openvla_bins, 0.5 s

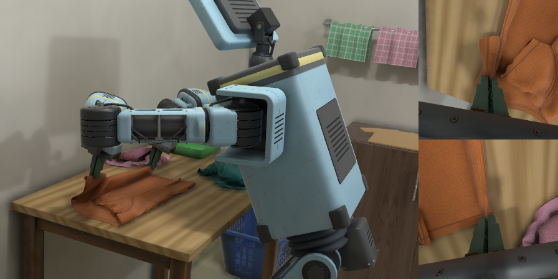R -200 88 1979, -32 88 35, -85 -43 31, 3. L -345 104 1694, -29 90 33, 86 40 -32, 4. Base. Camera 1461, 8 -96 -26

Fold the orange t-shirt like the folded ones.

150 132 118 136 124 144 5 169 140 113 146 92 129 3 128 128 128
